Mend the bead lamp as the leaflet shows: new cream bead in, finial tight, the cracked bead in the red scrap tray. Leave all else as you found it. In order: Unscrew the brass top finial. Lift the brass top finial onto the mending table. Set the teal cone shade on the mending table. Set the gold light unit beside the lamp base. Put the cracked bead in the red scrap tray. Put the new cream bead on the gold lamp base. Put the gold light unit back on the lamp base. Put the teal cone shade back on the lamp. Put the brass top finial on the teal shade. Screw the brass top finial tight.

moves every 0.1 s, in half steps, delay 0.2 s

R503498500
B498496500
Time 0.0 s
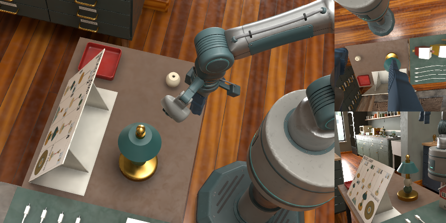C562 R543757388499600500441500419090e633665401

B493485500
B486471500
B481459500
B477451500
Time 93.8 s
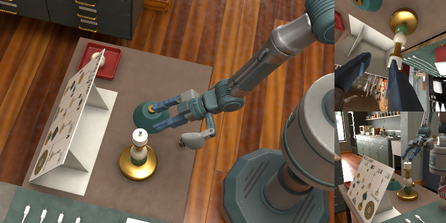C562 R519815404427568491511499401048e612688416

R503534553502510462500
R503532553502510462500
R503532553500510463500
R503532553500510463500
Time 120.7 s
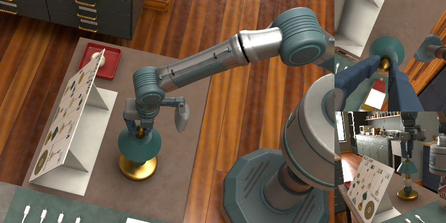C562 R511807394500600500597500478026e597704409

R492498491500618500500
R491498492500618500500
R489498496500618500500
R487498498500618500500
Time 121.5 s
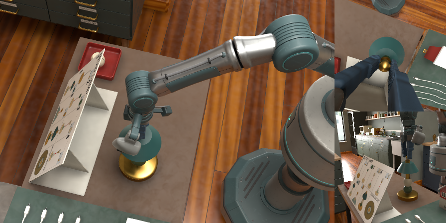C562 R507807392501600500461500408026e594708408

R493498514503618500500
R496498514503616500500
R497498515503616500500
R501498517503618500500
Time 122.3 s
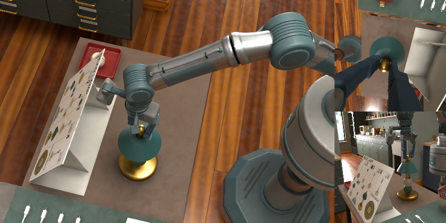C562 R505807396500600499415500553026e593709410

R505496506500536500500
hold
hold
R504496499500496500500
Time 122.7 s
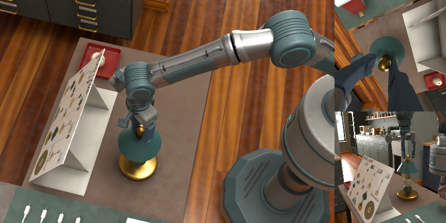C562 R505807398500600499437501577037e593708411

R502498499500476500500
R497498497500450500500
R495498494500418500500
R494496490498394501500
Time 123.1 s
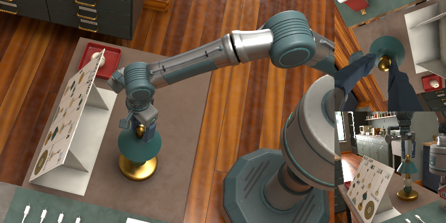C562 R505808397500600500424501565037e593709410

R497496487498384501500
R503496485498382501500
R507498484498382501500
R508496485498382501500
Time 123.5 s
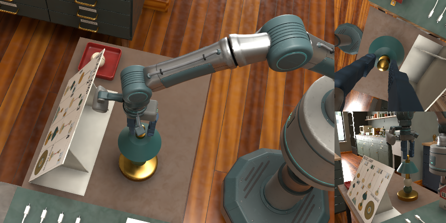C562 R504807394501600500401501489037e592710409

R512496487498382501500
R515496490498382501500
R518498493498382501500
R517496496498382501500
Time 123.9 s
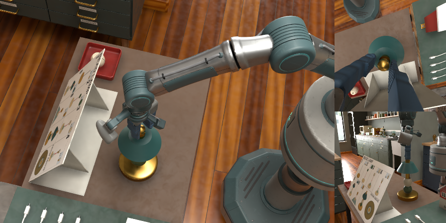C562 R506807391500600500455500411037e593709407

R520496499499382498500
R520496502499384498500
R517496504500384500500
R515496508498382501500
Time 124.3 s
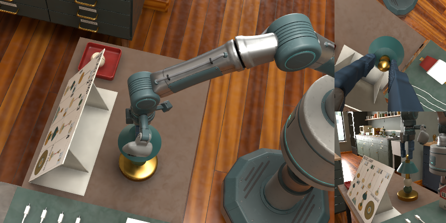C562 R509807391500600500528500404037e595706407

R515498511499382498500
R513498515500382500500
R509496516498382501500
R506496516498382501500
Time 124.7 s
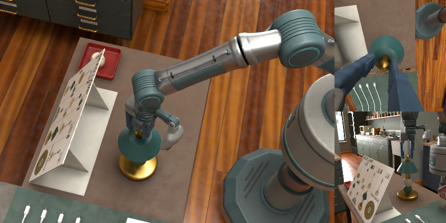C562 R511808393500600500592500460037e597704408

R503498516500382500500
R500498516500382500500
R495496512500382500500
R492496512500386500500
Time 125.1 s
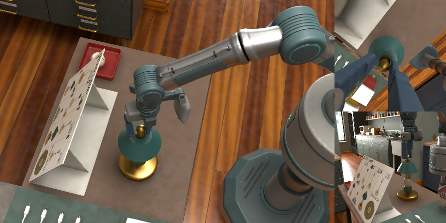C562 R511808396500600500589500545037e597703410

R492496506500406500500
R494496502498432501484
R500498500498464501500
R501498502501488502500
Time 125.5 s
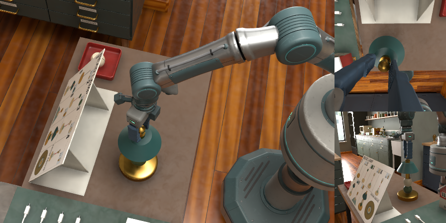C562 R509807398501600500540500592037e596705411

hold
hold
hold
hold
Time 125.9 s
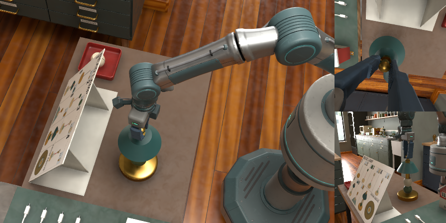C562 R509808398500600500535500594026e596705410

hold
R506496500500524500500
R509496498500554500500
R510496494500584500500
R512496492500604500500
R509496489500616500500
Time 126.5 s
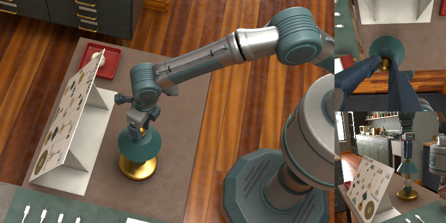C562 R510808397500600500566500575026e596705410

R508496488502618499500
R504496486502618499500
R501496486500618500500
R498496488500618500500
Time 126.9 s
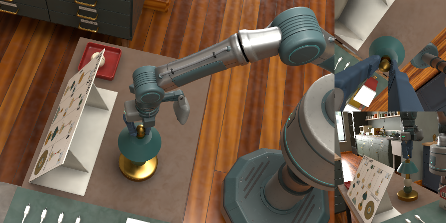C562 R511808395500600500600500499026e597704409

R495496488500618500500
R492496491500618500500
R491496492500618500500
R489496496500618500500
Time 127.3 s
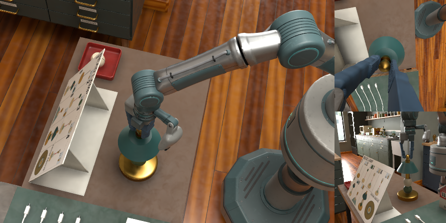C562 R510808392500600501564500423026e596705408

R487496498501618502500
R488496502501618502500
R488496505501618502500
R488496508501618502500
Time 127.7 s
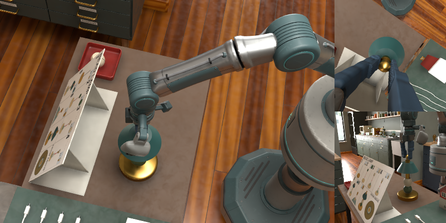C562 R507808391501600500471500404026e594708407

R491496511501616502500
R493496514503616500500
R495496515503618500500
R499496517503618500500
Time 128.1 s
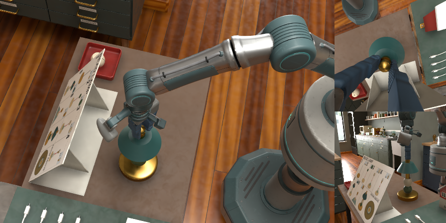C562 R505808393500600499413500450026e593709408

R501496517503618500500
R506496516504618499500
R507496515503614497500
R508496512502594499500
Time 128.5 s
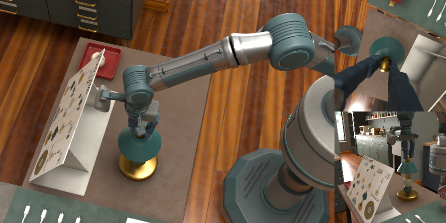C562 R505808396500600499406500535026e593709410

R508496509502568499511
R505496506502536499500
hold
hold
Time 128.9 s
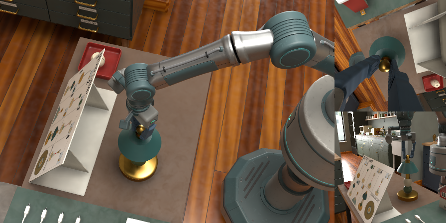C562 R505808397500600500436500577030e593708410

R504498499500496500500
R502498499500476500500
R497496497500450500500
R495496494498418501500
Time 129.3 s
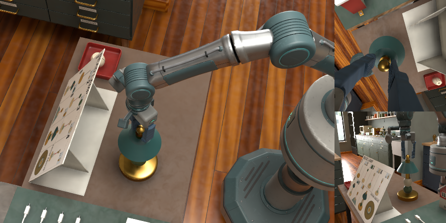C562 R505808397500600500432500573037e593709410

R495496488498394501500
R498496486498384501500
R503498485498382501500
R505498485498382501500
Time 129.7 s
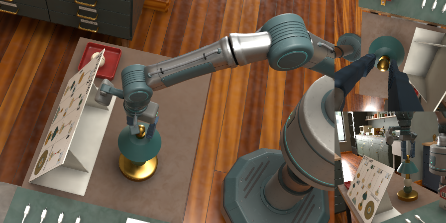C562 R504808395500600500400500500037e592710409

R508498485498382501500
R512496487498382501500
R515496490498382501500
R516496494498382501500
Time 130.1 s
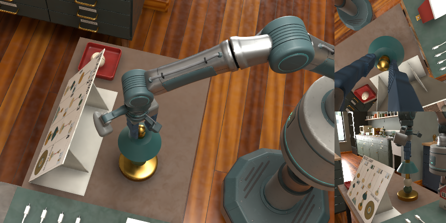C562 R505808392500600500436500423037e593709408

R517496496500382500500
R520496499500382500500
R520496502499382498500
R518496506499382498500
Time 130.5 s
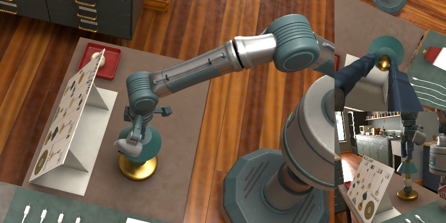C562 R508808391500600500507500400037e595707407

R516498510500382500500
R515498511498384501500
R513496512499384498500
R509496516500382500500
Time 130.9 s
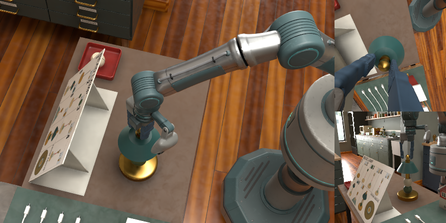C562 R511808393500600500581500441037e597704408

R506496516500382500500
R503496516498382501500
R499498514500382500500
R495498512500382500500
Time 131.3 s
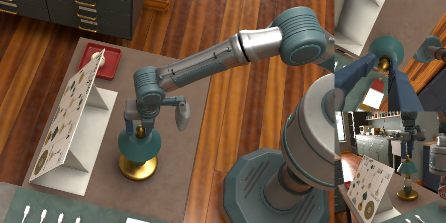C562 R511808396500600500594500535037e597703410

R492498509500386500500
R492496506498406501500
R495496504500432500484
R498496501500464500500
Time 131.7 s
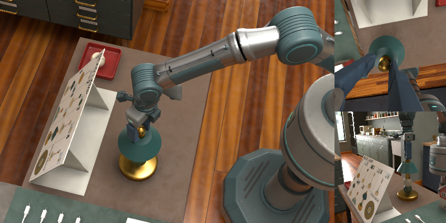C562 R509808398500600500550500587037e596705411

hold
hold
hold
hold
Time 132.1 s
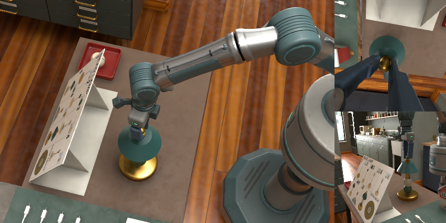C562 R509808398501600500535500594026e595706410

R506496500500522500500
R507496499501550502500
R509498495501580502500
R510498494500600500500
R509498489500610500500
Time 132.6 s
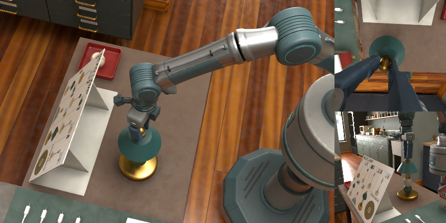C562 R510808397500600500557500582026e596705410

R507498489500612500500
R505498488500614500500
R502498487500614500500
R500498487500614500500
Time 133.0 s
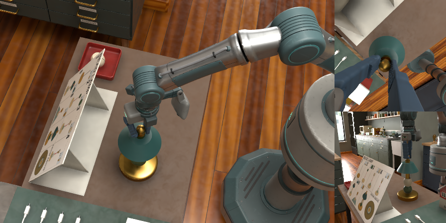C562 R511808395500600500599500516026e597704409

R497498490500612500500
R495498491500612500500
R494498492500612500500
R490498495500612500500
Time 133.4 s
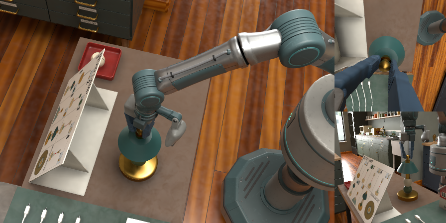C562 R510808393500600501578500437026e596705408

R489498496500612500500
R489498499501612502500
R488498502501608502500
R491498505501590502500
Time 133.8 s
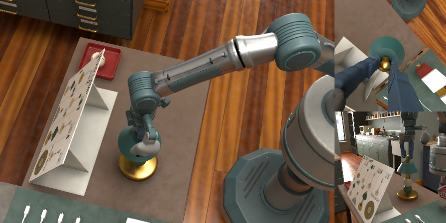C562 R508808391501600500506500400026e594708407

R494498505501566502490
R497498503501536502500
hold
R501496502
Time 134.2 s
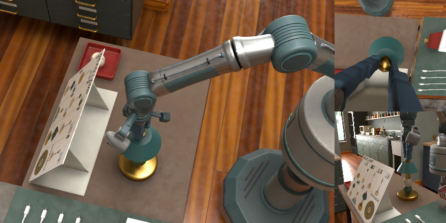C562 R506808392501600500449500414026e593709408

hold
hold
R500496503500514500500
R498496504500528500500
R498496504501534502500
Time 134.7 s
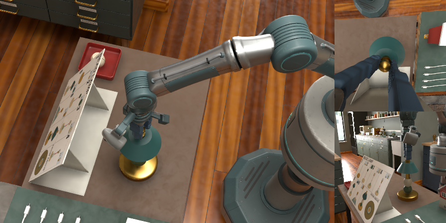C562 R506808392500600500446500416026e593709408

R498496504501536502500
R498496504501536502500
R498496504500534500500
R498496504500526500500
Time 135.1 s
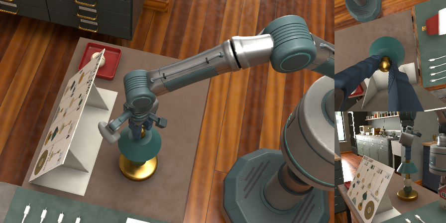C562 R505808392500600500425500434026e593709408

R500496503501518502500
R500496503501514502500
R503496500500500500500
hold
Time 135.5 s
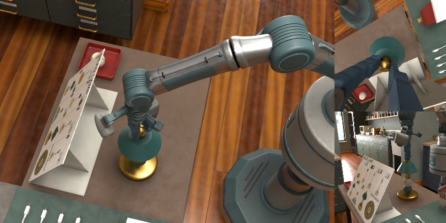C562 R505808393500600500416500445026e593710408

hold
hold
hold
R503496500500498500535
hold
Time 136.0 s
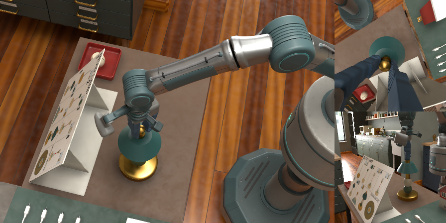C562 R505808393500600500416500445026e593710408

hold
hold
hold
hold
hold
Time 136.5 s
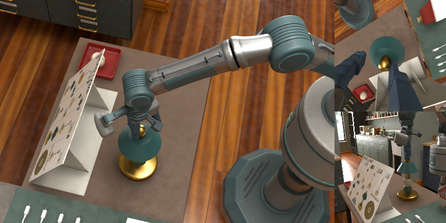C562 R505808393500600500417500445061e593710408

R503490500
R500478497
R500454497
R504428499
R517410504
